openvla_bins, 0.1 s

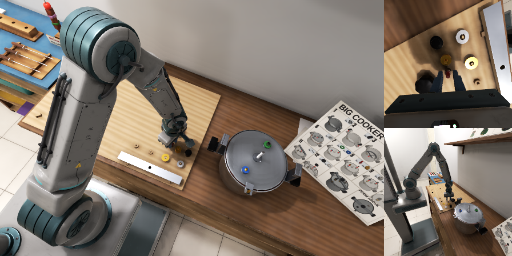R -82 60 871, -11 46 88, -65 64 -41, 24. Base. Camera 1626, 11 -45 -88

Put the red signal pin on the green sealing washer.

128 128 128 128 128 128 0 128 128 128
